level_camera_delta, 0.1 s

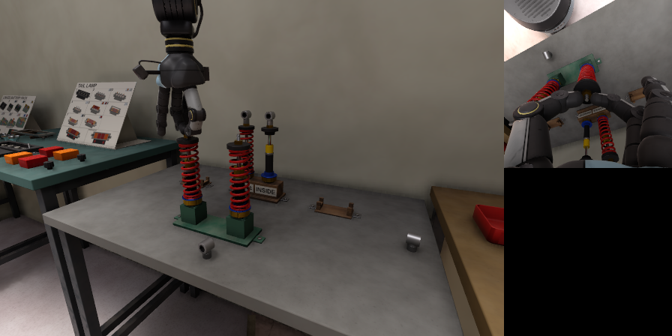R -156 107 616, 1 100 0, -59 0 81, 11, tips 0 -20 158, 30 100 174, 0 14 160, -30 105 172. Camera 343, 0 30 95, 100 0 0

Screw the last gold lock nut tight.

R501501500500547500489t500511494i500497501m500483490r500504498
